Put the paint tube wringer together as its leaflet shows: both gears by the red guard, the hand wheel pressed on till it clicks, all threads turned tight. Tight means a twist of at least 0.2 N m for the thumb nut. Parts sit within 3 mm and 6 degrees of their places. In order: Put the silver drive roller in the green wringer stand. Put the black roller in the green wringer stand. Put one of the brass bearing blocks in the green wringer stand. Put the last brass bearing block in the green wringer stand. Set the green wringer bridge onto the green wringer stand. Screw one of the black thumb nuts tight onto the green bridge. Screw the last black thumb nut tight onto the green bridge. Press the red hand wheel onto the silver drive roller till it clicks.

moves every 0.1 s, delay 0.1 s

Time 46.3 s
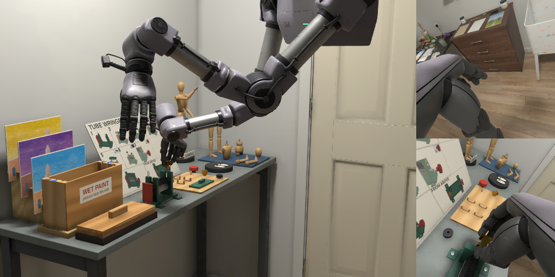C511 R464617725477597512548501588016t515532624i522563626m505563625r488542556l472539551e543558701 L453557556488599498485500599096t515512623i526395624m505394625r484394622l460398603e533539591

Rt500514496r500501499l500501500
hold
R500502499
R499505498501500501500
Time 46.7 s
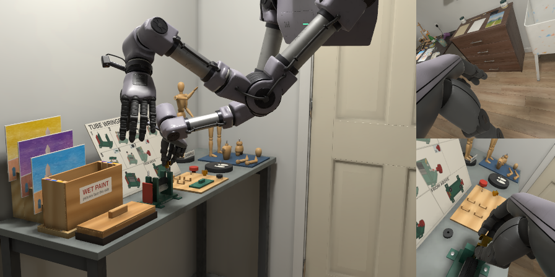C511 R464617725477597512548501588016t514532624i522563625m505563625r488543555l472540551e543558701 L453557556488599498485500599096t515512623i526395624m505394625r484394622l460398603e533539591

R498508498
R499510499
R500511499
R500511499
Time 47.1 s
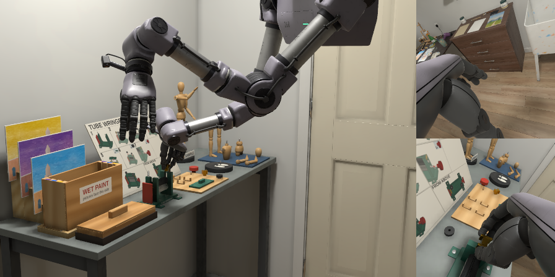C511 R463621725476596513548500588016t514532624i522563625m505563625r488543555l472540551e542558700 L453557556488599498485500599096t515512623i526395624m505394625r484394622l460398603e533539591

R500508500t502515496
hold
hold
hold
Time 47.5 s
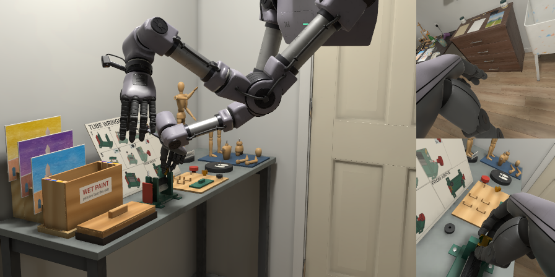C511 R463623725476596513548500588016t514532625i522563625m505563625r488543555l472540551e541558699 L453557556488599498485500599096t515512623i526395624m505394625r484394622l460398603e533539591

R500503500
R500507500
R500508499
R500508499
hold
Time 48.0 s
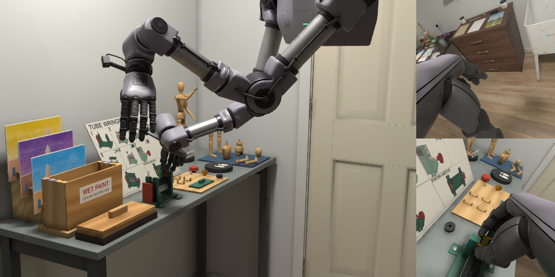C511 R463625725476596513548500588016t514532625i522563626m505563625r488543555l472540551e541558699 L453557556488599498485500599096t515512623i526395624m505394625r484394622l460398603e533539591

hold
hold
Rt503514495i499492497
R500501500t501507498i500496499m500497499
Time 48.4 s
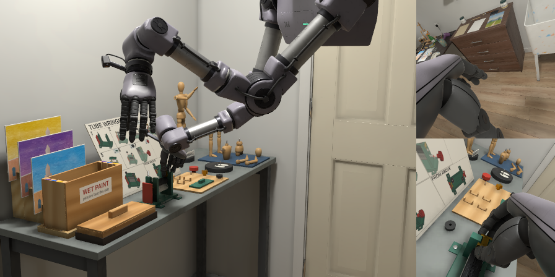C511 R463626725476596513548500588016t514532625i522563626m505563625r488543555l472540551e540558699 L453557556488599498485500599096t515512623i526395624m505394625r484394622l460398603e533539591

Rt499500500i500500501m500500501
Rt499500500i500501500m500501500
Rt500499500
Rt500499500i500501499m500501499
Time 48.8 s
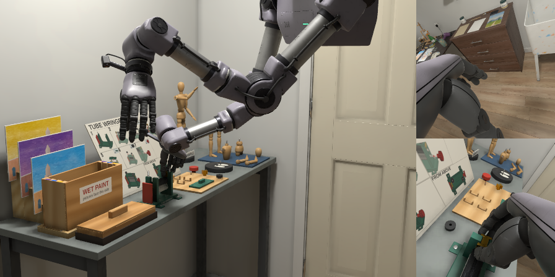C511 R463626725476596513548500588019t514531625i522564626m505565626r488543555l472540551e540558699 L453557556488599498485500599096t515512623i526395624m505394625r484394622l460398603e533539591

Rt500498500i500501500m500501500
Rt500494500i500505500m500505500r500500501
Rt500491500i500505500m500506500r500498505l500498504
Rt500491500i500503500m500504500r500499505l501497505
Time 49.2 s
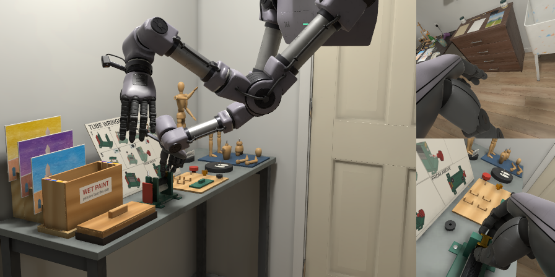C511 R463627725476596513548500588025t515528624i522568626m505568625r488543556l472540551e540558699 L453557556488599498485500599096t515512623i526395624m505394625r484394622l460398603e533539591

Rt500493500m500501500r500499505l501498506
R500491501501498499500m500499500r500499505l500499504
R500475503502493498500t500498500r500499505l500500503
R500467506503484497500t500502500m500499500
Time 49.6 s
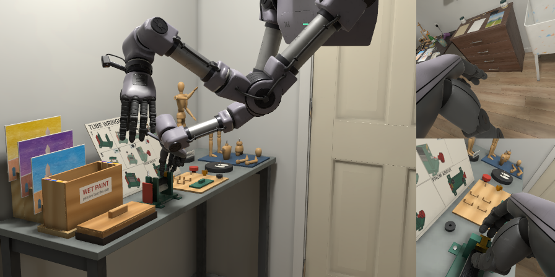C511 R463624725477596513546499589034t515520624i522570626m505570625r489541563l473537558e541558699 L453557556488599498485500599096t515512623i526395624m505394625r484394622l460398603e533539591

R500473510505473495500t500503500
R500481512507466494500t500503500
R500489513508464493500t500502500
R500493513508463493500
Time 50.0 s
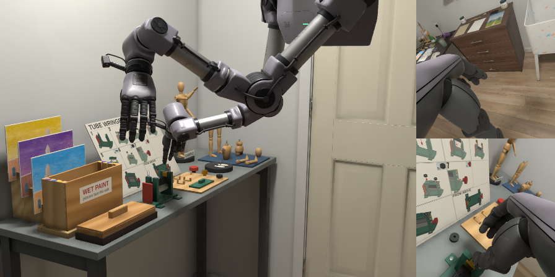C511 R463614729479597511508490599031t515523624i522570626m505569625r489541565l473537559e550559704 L454557556488599498485500599096t515512623i526395624m505394625r484394622l460398603e533539591

R500494513508463493500
R500495511506471495500
R500497505503485498500
hold
